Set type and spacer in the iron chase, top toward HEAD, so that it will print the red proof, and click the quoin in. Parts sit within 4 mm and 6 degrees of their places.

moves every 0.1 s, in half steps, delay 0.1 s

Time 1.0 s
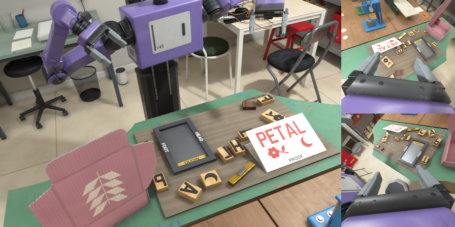C539 R447609476572567480456522413094e366640514 L577607483479563425404504529094e610595602

hold
B501500496
B502500487
B504500472
R499500498 L497500497 B505500458
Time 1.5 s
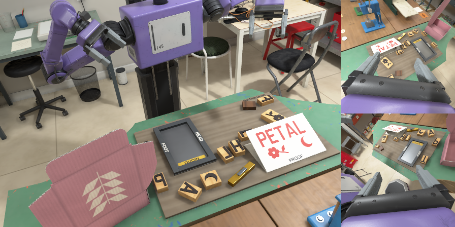C539 R445609476571567479454522414094e365640515 L576607481478563425405504531094e610595601

B507500445
R497500500 B509499435
R496500501 B511499426
L499500498 B511499421
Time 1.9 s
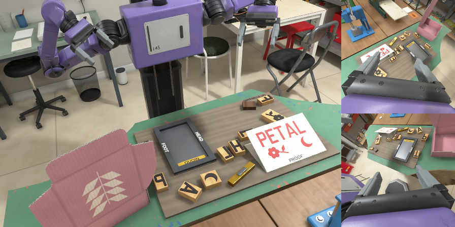C539 R431609480567567468441522422094e359640529 L560607464467563430411504546094e613595580

B511499418
L497500500 B511499418
B511499421
B510499426
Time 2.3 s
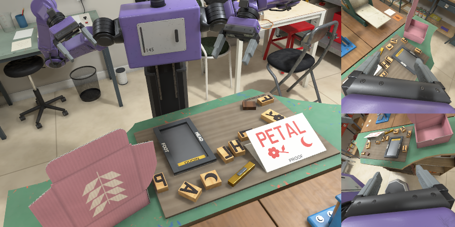C539 R412609489558567453425522437094e353640552 L535607444452563439424504564094e612594545

B509499434
B508499444
R503500500 L501498502 B506500457
L504498502 B504500470
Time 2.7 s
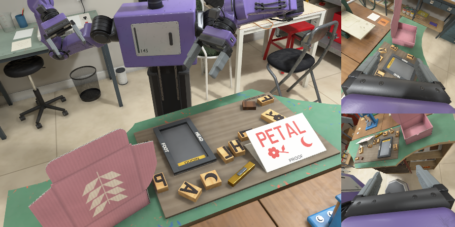C539 R399609498549566444415522451094e352640573 L512608433442563448436504577094e606594517

B502500485
R503498500 L507500502
L504500502
hold
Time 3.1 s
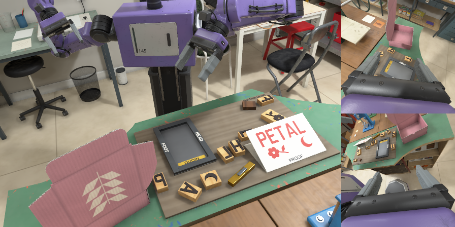C539 R397609501547566442414522455094e353640579 L507607431440563451439504579094e603595509

hold
hold
hold
L501498494497500500500
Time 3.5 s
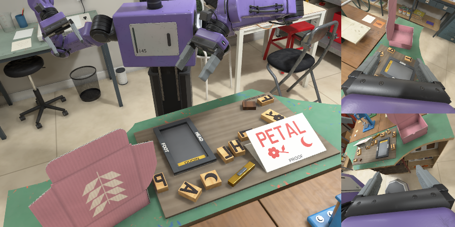C539 R397609500547567442414522455094e353640578 L507607431440563451439504579094e603595509

L502492483492498499500
L502484467482498500500
L502474452472498500500
L502464439462498500500
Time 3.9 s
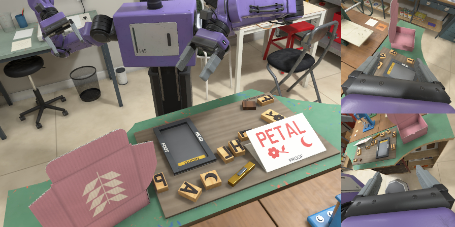C539 R397609500547567442414522455094e353640578 L507606427440560446438509578094e603594509

L503452428452498498500
L501438422442498495500
L497426420434502495500
L489414424425506494500
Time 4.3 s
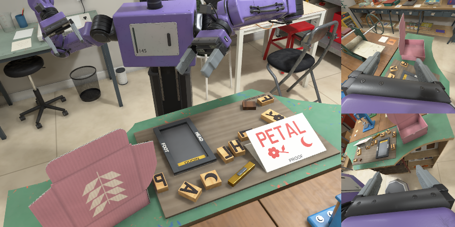C539 R397609500547567442414522455094e353640578 L508597415442543431438532572094e601593507

L481408433418512492500
L471404449412518487500
L459408472408526482500
L445418493406534476500
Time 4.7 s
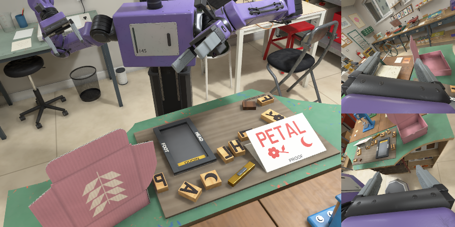C539 R397609500547567442414522455094e353640578 L504582404438511423446566552094e599591503

L431440517407542468500
L422468540406550461500e479500468
L417504560410558452500e476498468
L417546573416564444500e477506465
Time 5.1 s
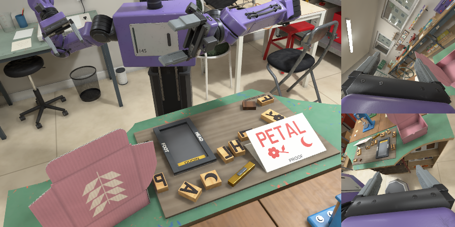C539 R397609500547567442414522455094e353640578 L492572407419486442472594517094e595590498

L426588581424568435500e474504465
L442628581431570427500e473506463
L468662575438570421500e471506464
L498688564445570413500e471508464
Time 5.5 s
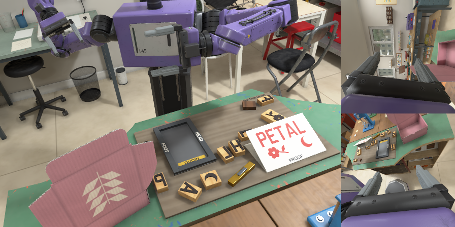C539 R397609500547567442414522455094e353640578 L480587420402504482508597475094e591591492

L530702550452568410500e469508466
L563704534459564405500e469510466
L591696516465558403500e471512467
L615678499470554403500e470510470
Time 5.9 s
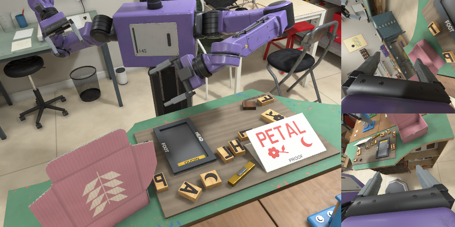C539 R397609500547567442414522455094e353640578 L485621429416553512537572441094e586593487

L631656486474548405500e472510472
L642630475480542408500e473508476
L641602468481536413500e477514478
L636576464484530420500e478514479
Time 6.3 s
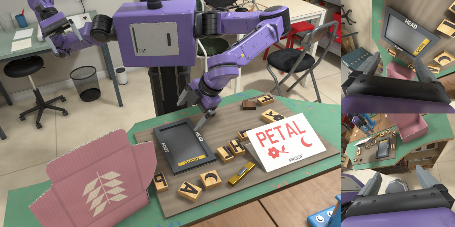C539 R397609500547567442414522455094e353640578 L507647426461590518547537420094e582595482

L625554463486526429500e480510482
L609534466488520438500e483508485
L593520468490516446500e484506487
L572510475493512457500e487506490
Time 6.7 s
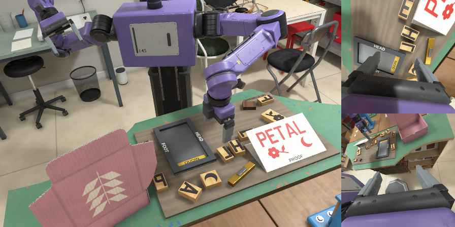C539 R397609500547567442414522455094e353640578 L528656420503599513544511411094e579597479

L552506481495510468500e487502490
L531502488496506480500e493502495
hold
hold
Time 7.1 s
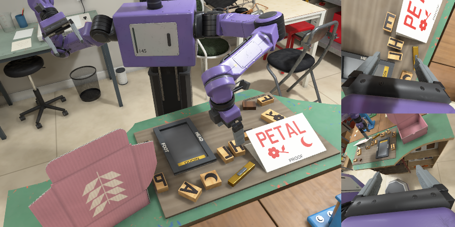C539 R397609500547567442414522455094e353640578 L537657417521597510540500409094e577598477

hold
L500500500
hold
L500502500501500502480
L496510501498500507500
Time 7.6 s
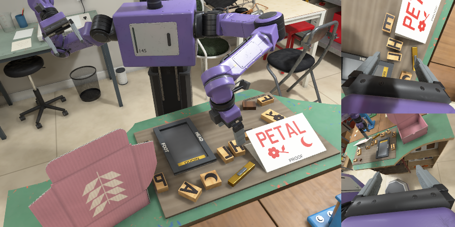C539 R397609500547567442414522455094e353640579 L537657417522597509540500409093e577598477

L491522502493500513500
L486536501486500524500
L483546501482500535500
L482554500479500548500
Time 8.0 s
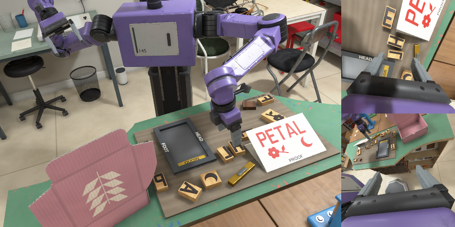C539 R397609500547567442414522455094e353640579 L535662417513599505540499409074e580600479

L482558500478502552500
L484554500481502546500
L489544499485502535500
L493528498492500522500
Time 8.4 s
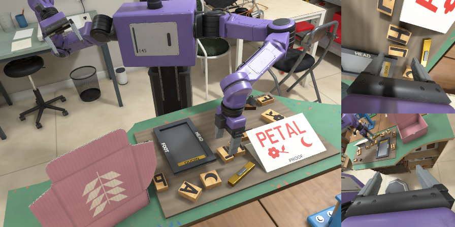C539 R397609500547567442414522455094e353640579 L532671417485599493540500408074e590608486

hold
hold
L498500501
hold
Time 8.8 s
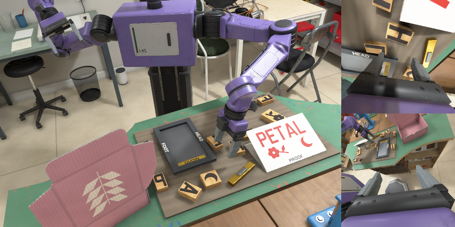C539 R397609500547567442414522455094e353640579 L532674416478597491540500408074e593611489

L500498503
L498494507497500500500
L493488516493498501500
L486482530488496502500
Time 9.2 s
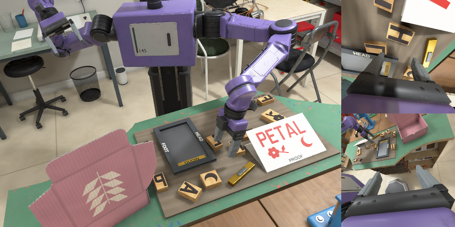C539 R397609500547567442414522455094e353640579 L531673417479597490540499408074e593610489

L479480543484494505500e532508539
L471488557487492513500
L466500563494494521500
L470512555501496523500
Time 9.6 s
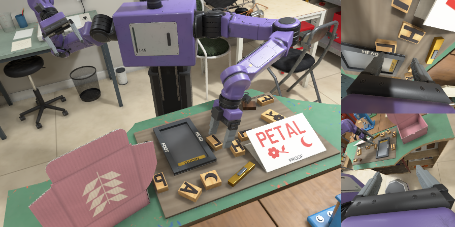C539 R397609500547567442414522455094e353640579 L528670423476595482543494410074e598611495

L477518542505498519500
L488516523504500512500
hold
hold
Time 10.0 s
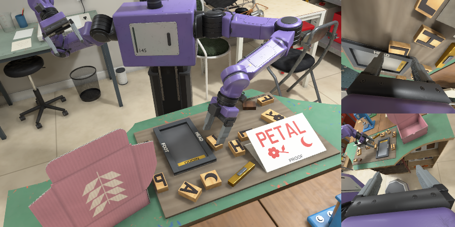C539 R397609500547567442414522455094e353640579 L524673432466592482545500411074e601613501

hold
L500512500
L500526500
L500534500
L500532500
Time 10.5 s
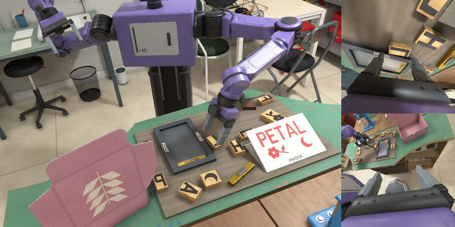C539 R397609500547567442414522455094e353640579 L524675432465592483545500411074e601613501

L500524500
L500516500
L500508500
hold
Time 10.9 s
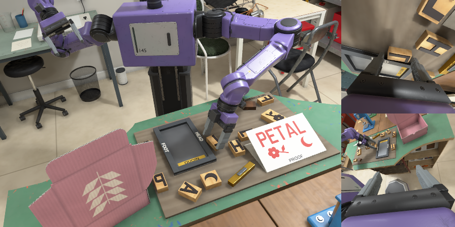C539 R397609500547567442414522455094e353640579 L524680432465592483545500411074e601614500

hold
L500500500500500500476
hold
hold
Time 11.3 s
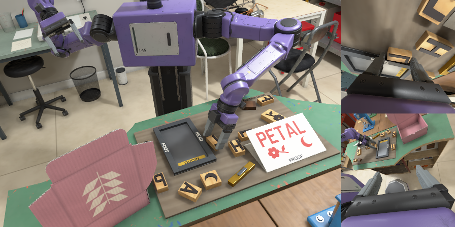C539 R397609500547567442414522455094e353640579 L524680432465592483545500411059e601614500

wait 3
L500486500
L500472500499502498500
L498460501489512493500
L494456505479524484500
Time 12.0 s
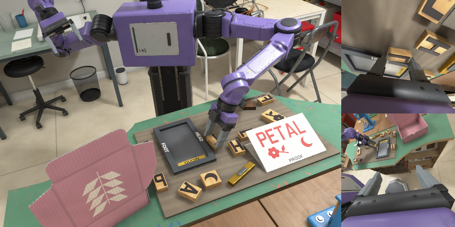C539 R397609500547567442414522455094e353640579 L524678432465592482545500411059e601614500

L482456512469540474500
L471458518461550465500
L463466525463560461500
L459474528469564458500e482492471
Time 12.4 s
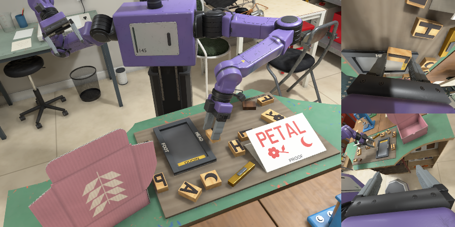C539 R397609500547567442414522455094e353640579 L521671433473593474525481405059e601612500

L457484533479568458500e474492462
L454490535490572459500e466492452
L455494537504574463500
L453498541516574469500
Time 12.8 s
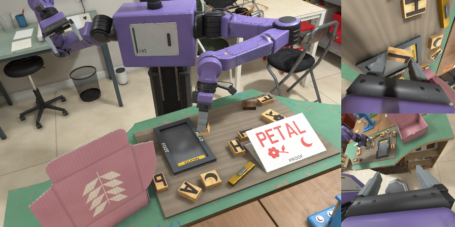C539 R397609500547567442414522455094e353640578 L514667439484593468479465409059e597610494

L454500542528574477500
L456504544537574485500
L457506545545570495500
L457508545548568502500e453508458
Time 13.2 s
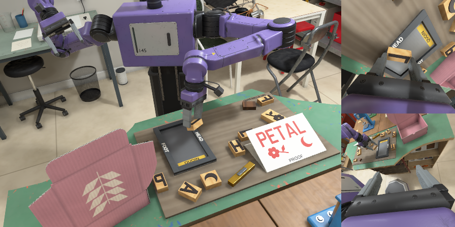C539 R397609500547567442414522455094e353640579 L506667446489599487437483425059e589607485

L455510547550562508500e454520460
L457512545549558512500
L463512537543546514500
L473514530531534513500
